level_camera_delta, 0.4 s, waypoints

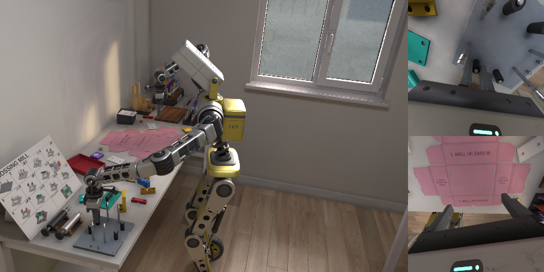R -219 841 2042, 0 100 0, -3 0 100, 110. L -400 1028 1232, 0 100 0, 3 0 -100, 17. Base. Camera 1072, 3 44 90, 100 -6 0

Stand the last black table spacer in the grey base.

R500500500 L500500500500500500511 B500500500
